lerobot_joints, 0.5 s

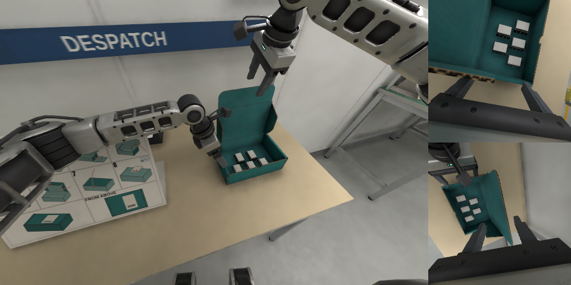R joints 98 37 -75 91 84 -94 -50, 532 -153 1131, 33 9 -94, 91 22 34, 60. L joints 73 20 -83 93 76 -70 -4, 451 -41 919, 9 -36 -93, -97 -24 0, 99. Torso joints 437. Base. Head -3 46. Camera 121 -5 1311, 70 -4 -72, -6 -100 0
{"right_j1.pos": 97.5, "right_j2.pos": 36.8, "right_j3.pos": -74.8, "right_j4.pos": 91.4, "right_j5.pos": 83.6, "right_j6.pos": -94.3, "right_j7.pos": -50.1, "right_grip.pos": 54, "left_j1.pos": 73.0, "left_j2.pos": 19.6, "left_j3.pos": -83.1, "left_j4.pos": 93.0, "left_j5.pos": 75.5, "left_j6.pos": -69.9, "left_j7.pos": -4.2, "left_grip.pos": 90, "t1.pos": 436.8, "forward.pos": 0.0, "left.pos": 0.0, "turn_left.pos": 0.0, "pan.pos": -3.4, "tilt.pos": 45.8}

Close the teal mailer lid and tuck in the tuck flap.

{"right_j1.pos": 94.2, "right_j2.pos": 36.4, "right_j3.pos": -76.0, "right_j4.pos": 91.0, "right_j5.pos": 80.8, "right_j6.pos": -91.0, "right_j7.pos": -50.1, "right_grip.pos": 54, "left_j1.pos": 71.4, "left_j2.pos": 19.2, "left_j3.pos": -83.9, "left_j4.pos": 92.0, "left_j5.pos": 74.0, "left_j6.pos": -68.4, "left_j7.pos": -4.3, "left_grip.pos": 90, "t1.pos": 436.7, "forward.pos": 0.0, "left.pos": 0.1, "turn_left.pos": 0.0, "pan.pos": -3.3, "tilt.pos": 45.8}
